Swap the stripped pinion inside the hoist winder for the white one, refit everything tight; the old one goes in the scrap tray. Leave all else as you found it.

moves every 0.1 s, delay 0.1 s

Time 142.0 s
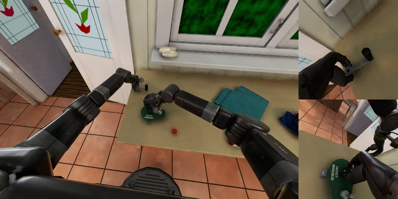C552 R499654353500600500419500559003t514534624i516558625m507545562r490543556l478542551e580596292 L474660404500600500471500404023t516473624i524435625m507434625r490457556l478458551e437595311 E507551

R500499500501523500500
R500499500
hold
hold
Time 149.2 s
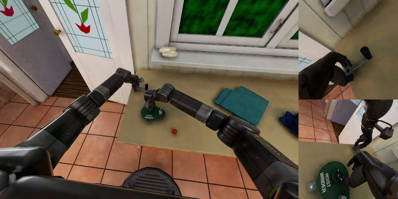C552 R499654361500600500438500578022t515521624i515572626m506544574r490541566l478540559e575600292 L474660404500600499471499404023t516472624i525435625m505434625r490457556l478458551e437595311 E507551

R503499493
R501499492t501498501 Lt500472490i497514495
R501499492
R500499492
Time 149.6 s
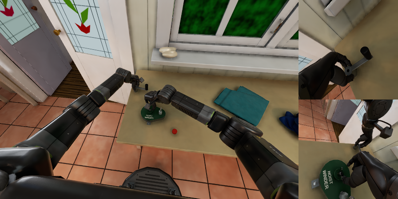C552 R500654358500600501438500578022t515521624i515572626m506544574r490541566l478540559e577600290 L474660404500600499471499404023t516472624i524435625m505434625r490457556l478458551e437595311 E507551

R499499493
R498499493
R497499493
R497499493t501496500
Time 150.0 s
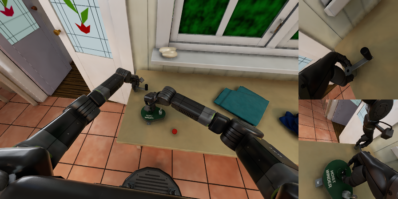C552 R500654356500600501438500578021t515522624i515572626m506544574r490541566l478540559e577601289 L474660404500600499471499404023t515473624i524435625m505434625r490457556l478458551e437595311 E507551

R496499494
R494499494t502495500
R493499495
R493499496t503496501
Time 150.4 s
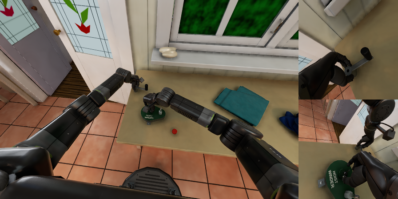C552 R498654354500600501438500578022t513521624i515572626m506544574r490541566l478540559e577602289 L474660404500600499471499404023t515473624i524435625m505434625r490457556l478458551e437595311 E507551

R493499497
R492499497t504498501
R492499498
R492499499t505500500
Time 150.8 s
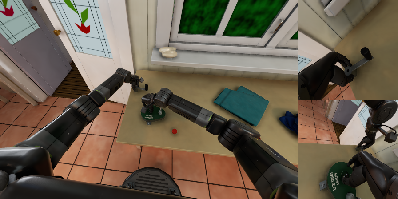C552 R496654354500600501438500578025t513518625i515572626m506544574r490541566l478540559e575602289 L474660404500600499471499404023t515473624i524435625m505434625r490457556l478458551e437595311 E507551

R492499501t505502500
R493499502
R493498503t505504500
R493498503
